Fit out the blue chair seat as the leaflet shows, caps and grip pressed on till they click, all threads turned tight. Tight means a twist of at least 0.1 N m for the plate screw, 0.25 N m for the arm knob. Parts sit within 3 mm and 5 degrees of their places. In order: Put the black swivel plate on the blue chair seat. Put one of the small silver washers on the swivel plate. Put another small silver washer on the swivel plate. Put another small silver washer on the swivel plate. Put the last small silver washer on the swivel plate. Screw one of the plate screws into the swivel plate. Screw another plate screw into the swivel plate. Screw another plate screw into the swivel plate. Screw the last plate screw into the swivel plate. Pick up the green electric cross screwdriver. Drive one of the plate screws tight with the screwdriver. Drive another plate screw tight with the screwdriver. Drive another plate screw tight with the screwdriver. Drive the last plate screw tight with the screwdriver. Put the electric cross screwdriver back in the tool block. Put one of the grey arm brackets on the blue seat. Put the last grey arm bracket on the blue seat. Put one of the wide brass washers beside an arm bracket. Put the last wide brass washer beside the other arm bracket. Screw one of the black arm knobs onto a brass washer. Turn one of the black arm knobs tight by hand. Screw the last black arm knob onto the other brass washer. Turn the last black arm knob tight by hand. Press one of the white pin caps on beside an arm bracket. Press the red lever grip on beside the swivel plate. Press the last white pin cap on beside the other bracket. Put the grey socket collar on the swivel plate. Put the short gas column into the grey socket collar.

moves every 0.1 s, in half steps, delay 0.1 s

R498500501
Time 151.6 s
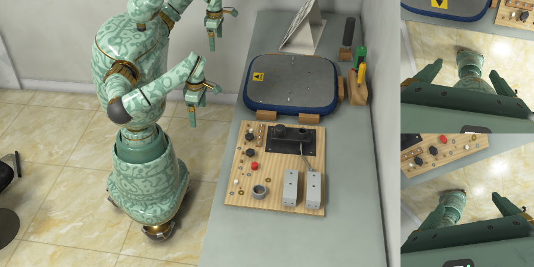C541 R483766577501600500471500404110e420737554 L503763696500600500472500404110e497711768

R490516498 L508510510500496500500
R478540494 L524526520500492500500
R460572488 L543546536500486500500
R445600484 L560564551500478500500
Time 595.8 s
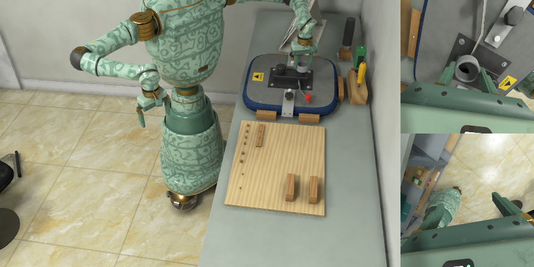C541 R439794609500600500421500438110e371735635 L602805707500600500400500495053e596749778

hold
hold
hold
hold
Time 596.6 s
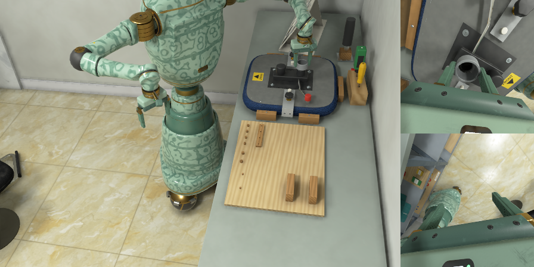C541 R439794609500600500421500438110e371735635 L602807713500600500400500492053e595748785

L499518506
L500516500
hold
hold
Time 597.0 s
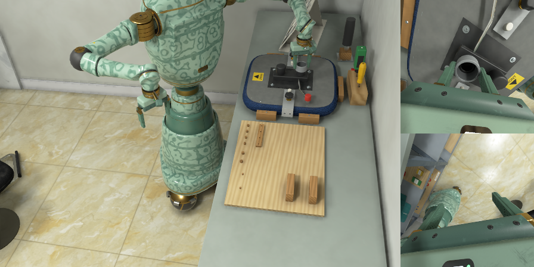C541 R439794609500600500421500438110e371735635 L602811714499600501400499492053e594749785

hold
L500516500
L500532502
L498532502
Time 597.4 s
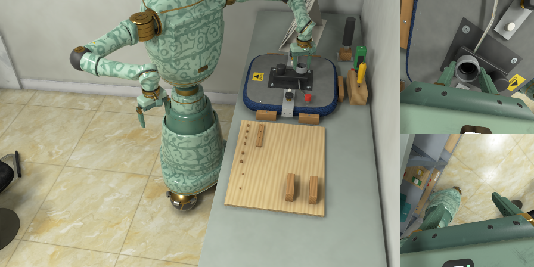C541 R438794609500600500421500438110e371735635 L602814714499600501400499492053e594750785

L500522500
L500512500
hold
hold
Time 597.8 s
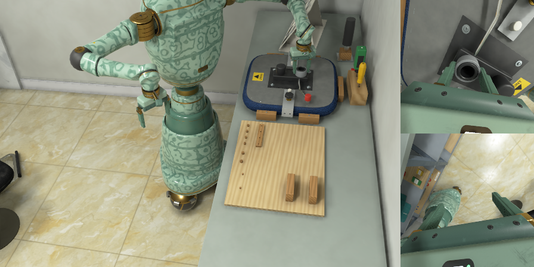C541 R439794609500600500421500438110e371735635 L602818714499600501400499492053e594752785

L498500502500500498520
hold
L500500500500500500500
hold
L500496500
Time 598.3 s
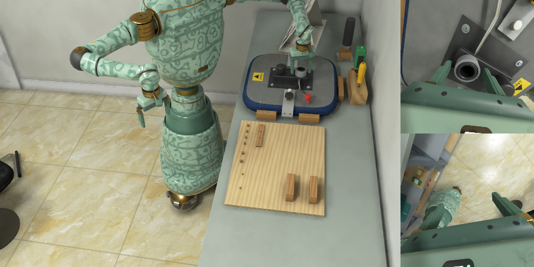C541 R439794609500600500421500438110e371735635 L602818714500600501400500492073e594752785

L498480502
L500460504
L513446513500492498500
L529438527499480494500
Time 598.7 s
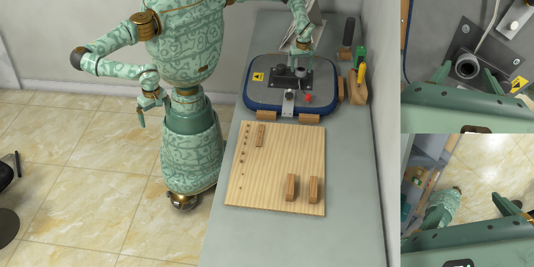C541 R439794609500600500421500438110e371735635 L602812715500600500400500491073e594749787

L553440553499462488500
L576446575498448484500
L587454588496440482500
L591460592494438480500
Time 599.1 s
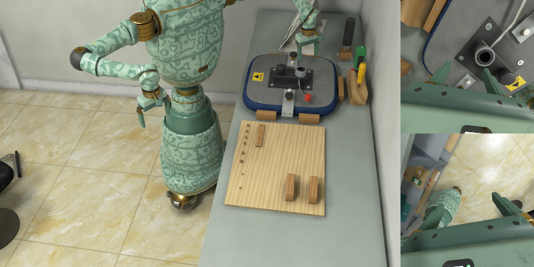C541 R439794609500600500421500438110e371735635 L615800727509600501408509462073e591741798

L591464592492438479500
L591466594490438479500
L593466594488438479500
L591464592486438479500
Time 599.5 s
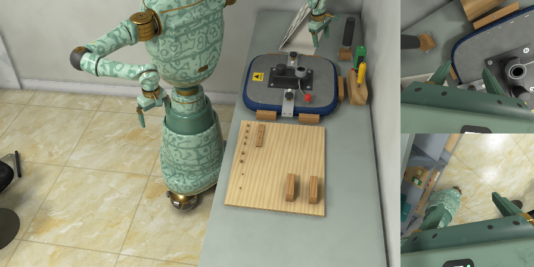C541 R439794609500600500421500438110e371735635 L632794744522598502432516428073e587737807

L591464592482440478500
L591464592480440478500
L589464590480442478500
L584468584480446478500
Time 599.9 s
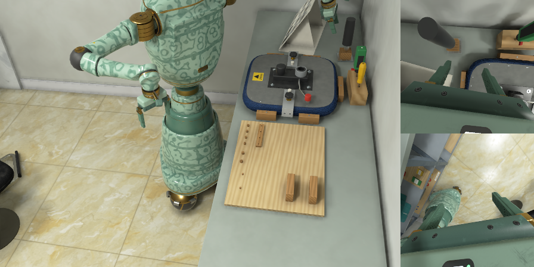C541 R439794609500600500421500438110e371735635 L652787763535594502473513405073e583732814

L569474568482458482500
L547480548487470487500
L524490524493484493500
L509496507
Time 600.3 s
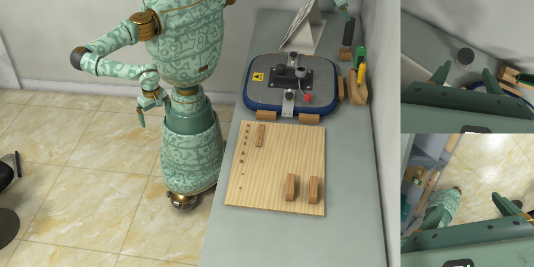C541 R439794609500600500421500438110e371735635 L667781778545589504506501400073e581731816

hold
hold
hold
hold
L498502500
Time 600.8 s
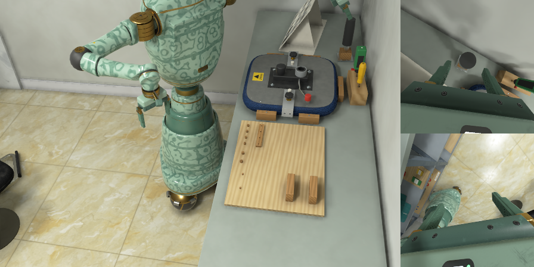C541 R439794609500600500421500438110e371735635 L668780779547588504508500400073e581731816

hold
hold
hold
L508520501
L516540500
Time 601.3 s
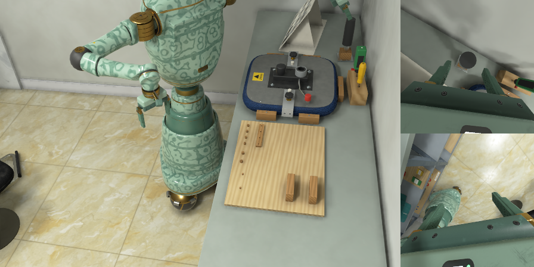C541 R439794609500600500421500438110e371735635 L668781779547588504508500400073e581731816

L520550500
L522546502
L522544504
L522542504
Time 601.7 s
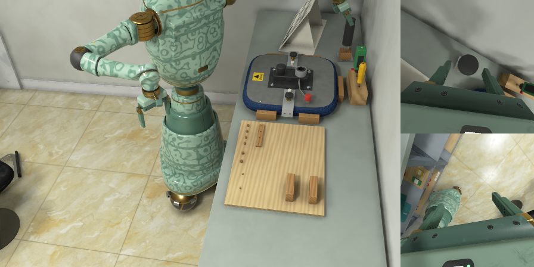C541 R439794609500600500421500438110e371735635 L672790779546589504508500400073e584734812

L520540502
L518534500
L510520501
hold
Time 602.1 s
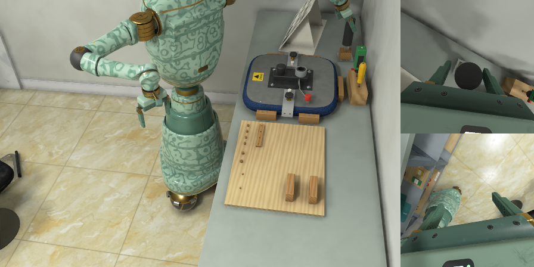C541 R439794609500600500421500438110e371735635 L677799779546589504508500400073e587738808

hold
hold
L500500502500500500460
L500500502500500500460
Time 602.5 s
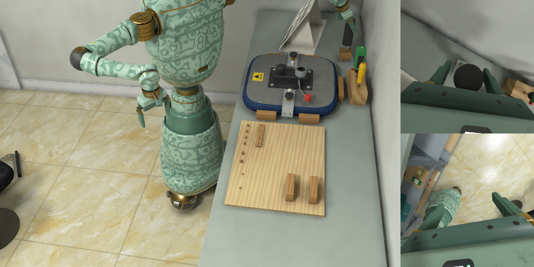C541 R439794609500600500421500438110e371735635 L677800779547588504508500400073e587738808

L500498500500500500460
L498498500500500500460
L498494500498500500490
L498474500498500500490
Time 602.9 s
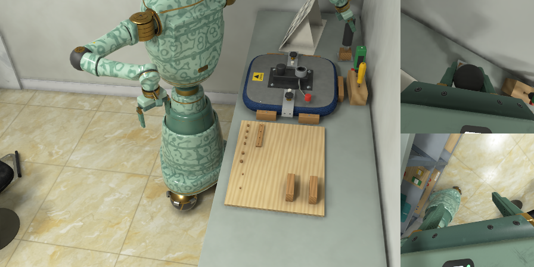C541 R439794609500600500421500438110e371735635 L677800779547588504508500400046e587738808

L498450500500500500490
L498430500
L493420495500502498500
L471422475498512502500
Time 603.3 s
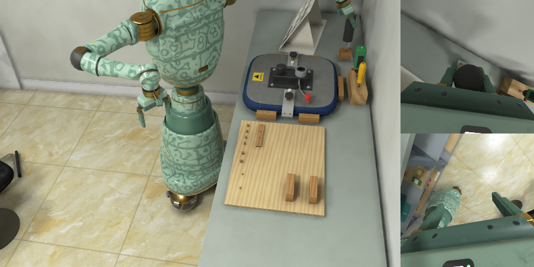C541 R439794609500600500421500438110e371735635 L677792779546589504508500400046e586736809

L445428449500522504500
L422440425500532504500
L407456412500538504500
L401468407501540506500e488492519
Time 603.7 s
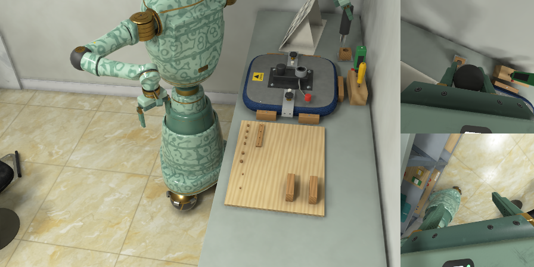C541 R439794609500600500421500438110e371735635 L667778770544590498494501400046e583732813

L400472405498542504500e495498511
L400472403498542502500
L396472403498542502500
L394474402498542502500
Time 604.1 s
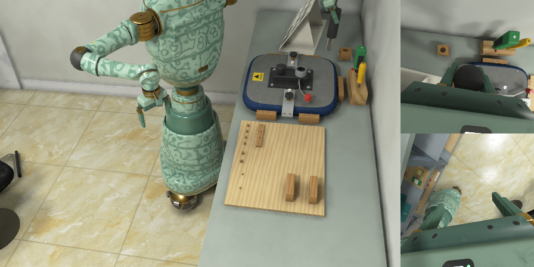C541 R439794609500600500421500438110e371735635 L647773751539591486465501406046e581731816

L398474401496544500500
L398474403496542498500
L398472403496542496500
L398472405496542496500
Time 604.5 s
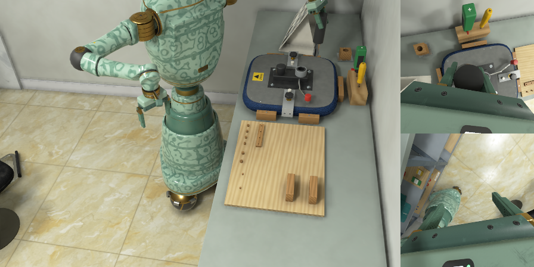C541 R439794609500600500421500438110e371735635 L625768731533591474439499421046e584732813

L405478411494540497500
L427496433496530496500
L452510456496518496500
L476512480498508498500
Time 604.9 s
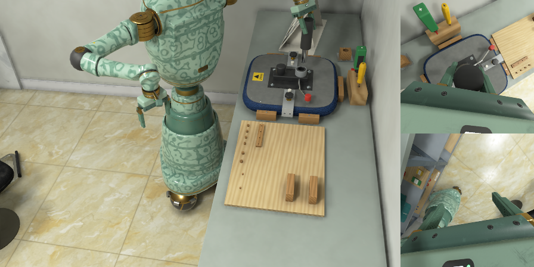C541 R439794609500600500421500438110e371735635 L606765712527588462419500441046e590735803

hold
L496496500
hold
L498498502
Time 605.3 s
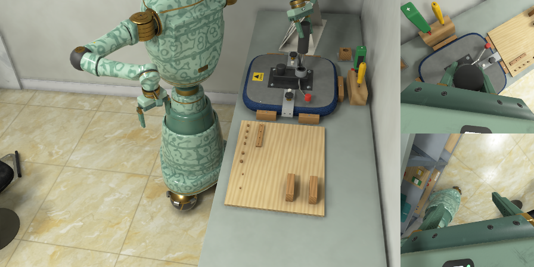C541 R439794609500600500421500438110e371735635 L604767711527588461418500443046e590736802

L496510504
L496524504
L496526502
L496518502
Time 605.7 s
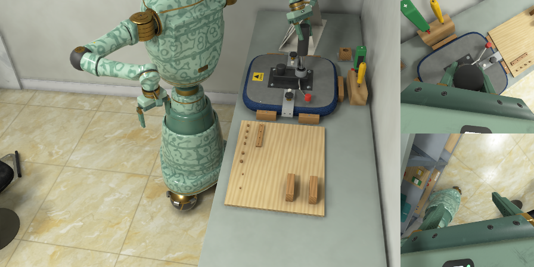C541 R439794609500600500421500438110e371735635 L604771711527588461418500443046e589736803

L496508502
L496500502500502500500
hold
L498494502
